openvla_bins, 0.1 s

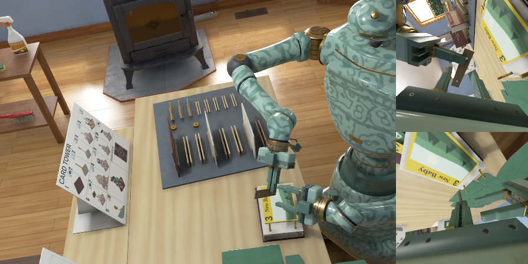R 233 176 1401, -13 99 11, 75 17 -64, 3. L 255 196 1359, -78 -18 59, -8 98 20, 44. Base. Camera 1257, -16 -72 -67

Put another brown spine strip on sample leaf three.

128 128 128 128 128 128 1 125 128 127 123 131 131 103 128 128 128
